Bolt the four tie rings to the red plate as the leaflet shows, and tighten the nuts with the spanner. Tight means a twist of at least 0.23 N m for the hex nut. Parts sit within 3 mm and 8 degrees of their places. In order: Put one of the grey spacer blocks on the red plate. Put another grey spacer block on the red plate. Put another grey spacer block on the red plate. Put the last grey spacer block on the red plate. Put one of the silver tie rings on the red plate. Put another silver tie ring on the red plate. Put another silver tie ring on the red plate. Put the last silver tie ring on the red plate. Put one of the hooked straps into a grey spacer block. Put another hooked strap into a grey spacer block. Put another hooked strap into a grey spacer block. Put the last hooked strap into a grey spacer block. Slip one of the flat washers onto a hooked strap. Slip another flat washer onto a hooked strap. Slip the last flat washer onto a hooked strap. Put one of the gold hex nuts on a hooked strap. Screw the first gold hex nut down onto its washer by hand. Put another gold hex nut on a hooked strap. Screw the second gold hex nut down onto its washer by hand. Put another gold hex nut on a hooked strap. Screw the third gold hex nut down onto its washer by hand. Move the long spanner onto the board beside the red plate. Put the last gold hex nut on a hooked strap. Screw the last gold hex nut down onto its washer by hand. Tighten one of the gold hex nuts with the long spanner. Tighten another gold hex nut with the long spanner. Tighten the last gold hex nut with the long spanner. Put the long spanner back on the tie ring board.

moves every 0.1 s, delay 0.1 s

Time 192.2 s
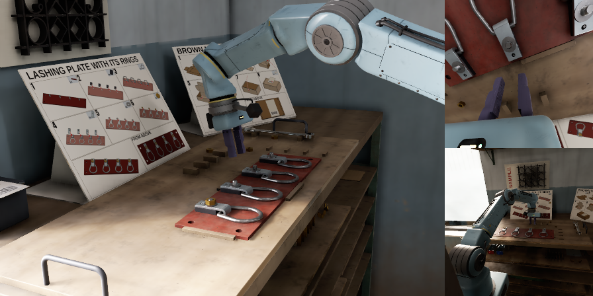C516 R505579521522597489456500410025e549513468

R512501537499456496500
R512500537499456495500
R512500539500456495500
R512500540501456496500
R512500540502455496500
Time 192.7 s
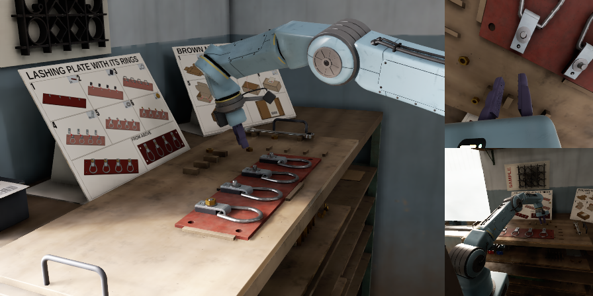C516 R512579541530595511536500407025e552520476

R512500540502456496500
R511500540503456497500
R511500541503456498500
R509501539503458499500
R507501535504463500500
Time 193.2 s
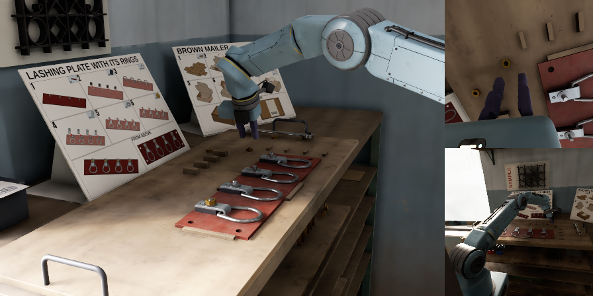C516 R519580563516592536592499462025e561514483

R505505523503474500500
R502508511502486500500
R500506504
R500502501500499501500
hold
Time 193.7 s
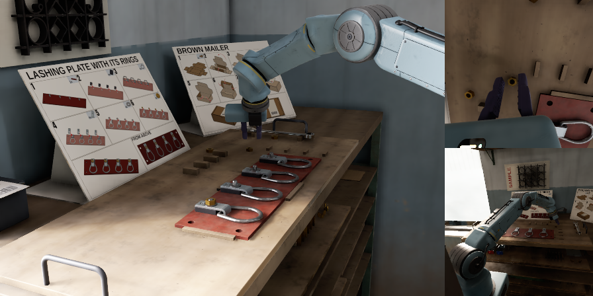C516 R521582570506591542599500487025e565512487

hold
hold
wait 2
R496503496500499500500
R493506493
R493509494
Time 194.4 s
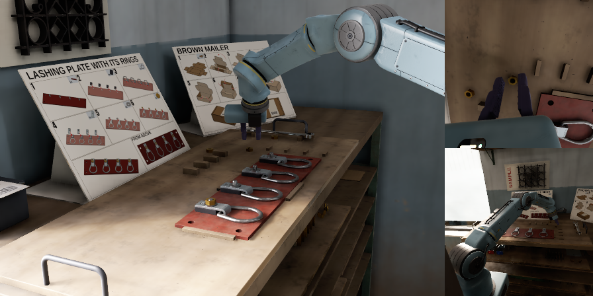C516 R519583568505591542599500487025e565512486

R497511497
R499512499
R499511499
R500508500
R500505500500499500500
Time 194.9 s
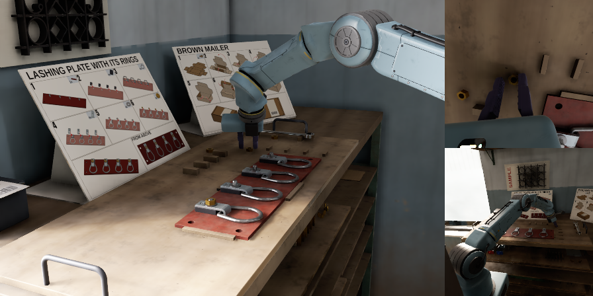C516 R518589567505591542599500487025e563515486

hold
hold
R500500500500500500475
hold
hold
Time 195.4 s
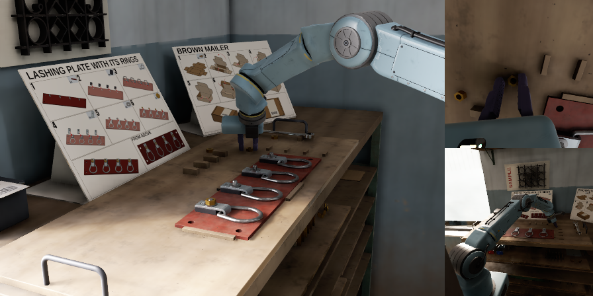C516 R518589567505591542599500488017e563515486

hold
hold
hold
hold
hold
R500490500
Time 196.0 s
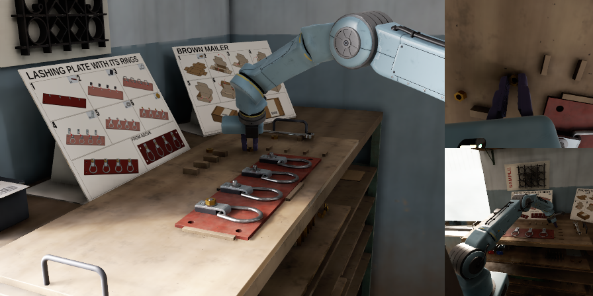C516 R518589567505591542599500488016e563515486

R500480497
R499473484500497500500
R496474468500493500500
R494481454500489500500
R495492447499487500500
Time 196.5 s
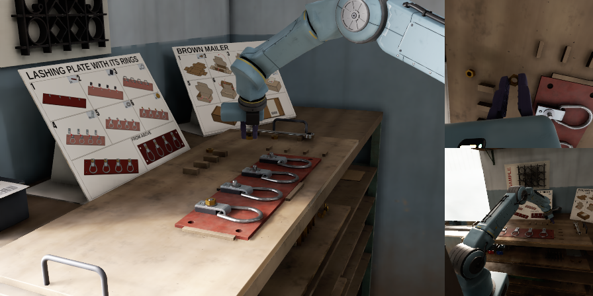C516 R516578555501590543600500498016e565498478

R494499445499487500500
R494500444500487500500e499469467
R493500443500487499500
R494500443499487499500
R494500444499487500500
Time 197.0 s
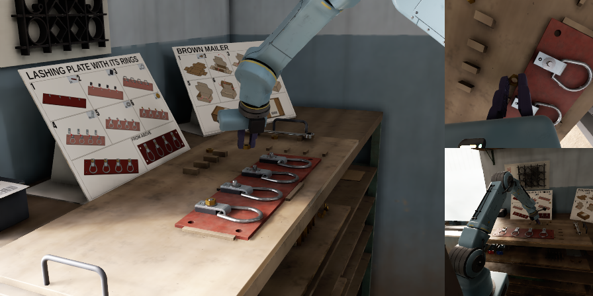C516 R512577525491591541597500523016e565482461

R493500444500487500500
R493500444500487500500
R493500444499487500500
R494500447499488500500
R495501454500490500500
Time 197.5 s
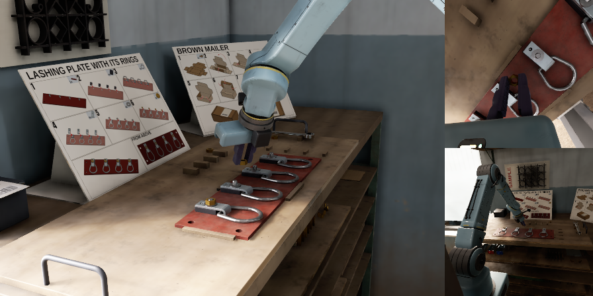C516 R508577495481591537589500545016e566473445

R497505470500493500500
R498508485
hold
R500502499
R500500500500499500500
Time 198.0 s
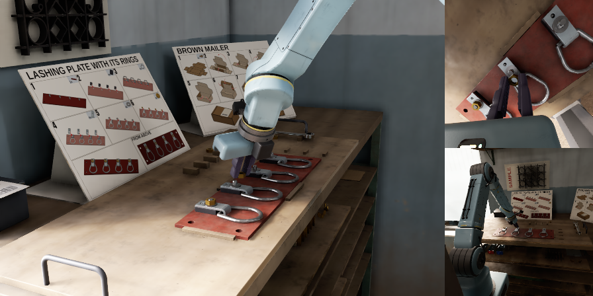C516 R507580486479591536586500551016e564472440

hold
R500500500500500500500
hold
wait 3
R495501503
R491502505
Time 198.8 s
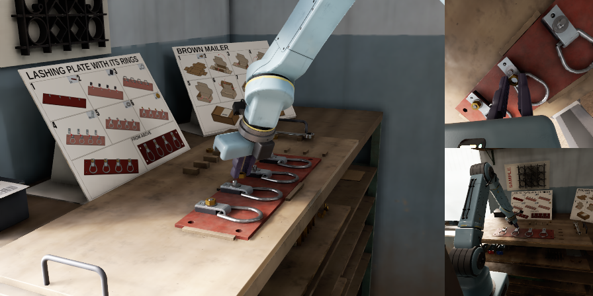C516 R507580486478591536586500551016e564473441

R492505504
R496506501
R499507500
R500506500
hold
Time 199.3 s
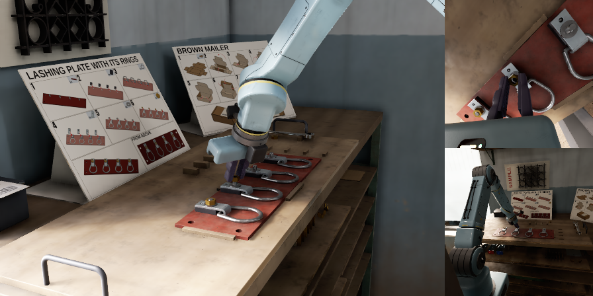C516 R504582488479591536586500551016e561475442

hold
R501501500501510500500
R501501499501522500500
R501501498500533500500
R502501498500541500500e479515476
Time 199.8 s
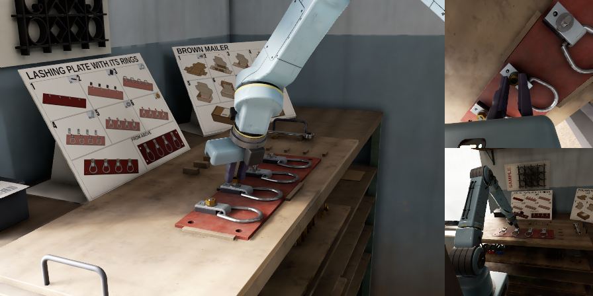C516 R505583487487591540595500532016e557477436

R501501498500545500500
R501501497501545500500
R500501498501537500500
R500501498501528500500
R500501499500515501500
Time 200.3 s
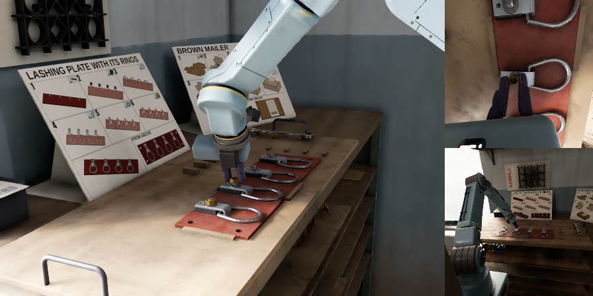C516 R505583486518591538591499460016e547486429

hold
R500501500500501500500
hold
hold
R500501500500500500516
hold
